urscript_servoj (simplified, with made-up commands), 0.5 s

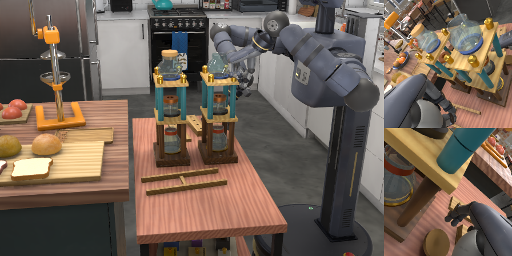R joints 100 15 -116 117 -130 76 -67, 464 2 51, 1 0 -100, 100 1 1, 73, tips 15 3 124, 24 90 126, 6 91 126, -10 40 66, -22 39 60. L joints 87 72 -51 106 103 -88 -3, 468 320 322, 0 0 -100, -76 65 0, 0, tips 13 -39 125, 18 -50 125, 6 -43 73, -10 -40 65, -21 -39 59. Torso joints 589. Base. Camera 865 1621 699, -17 -92 -36, -98 18 0
right: servoj([1.7479, 0.2619, -2.0226, 2.0490, -2.2659, 1.3285, -1.1694])
right: rq_move(61)
right: set_thumb([0.015, 0.003, 0.124])
right: set_index([0.024, 0.090, 0.126])
right: set_middle([0.006, 0.091, 0.126])
right: set_ring([-0.010, 0.040, 0.066])
right: set_little([-0.022, 0.039, 0.060])
left: servoj([1.5232, 1.2599, -0.8901, 1.8533, 1.7921, -1.5398, -0.0454])
left: rq_move(255)
left: set_thumb([0.013, -0.039, 0.125])
left: set_index([0.018, -0.050, 0.125])
left: set_middle([0.006, -0.043, 0.073])
left: set_ring([-0.010, -0.040, 0.065])
left: set_little([-0.021, -0.039, 0.059])
set_torso([0.589])
set_base([0.000, 0.000, 0.0000])

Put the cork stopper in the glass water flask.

right: servoj([1.7051, 0.2558, -2.0515, 2.0303, -2.3180, 1.3067, -1.1543])
right: rq_move(101)
right: set_thumb([0.015, 0.010, 0.124])
right: set_index([0.024, 0.083, 0.126])
right: set_middle([0.006, 0.082, 0.126])
right: set_little([-0.021, 0.039, 0.060])
left: set_thumb([0.014, -0.042, 0.124])
left: set_index([0.017, -0.052, 0.125])
left: set_ring([-0.010, -0.041, 0.065])
left: set_little([-0.020, -0.039, 0.059])
